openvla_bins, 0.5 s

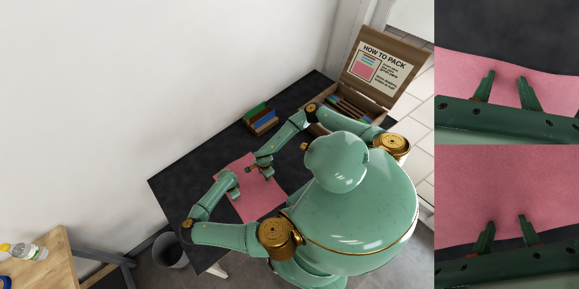R 251 164 1274, 19 53 83, -50 -67 54, 43. L 82 265 1248, 18 53 83, -50 -68 54, 43. Base. Camera 1203, -19 -53 -83

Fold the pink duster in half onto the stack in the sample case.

128 128 128 128 128 128 77 128 128 128 128 130 127 76 128 128 128
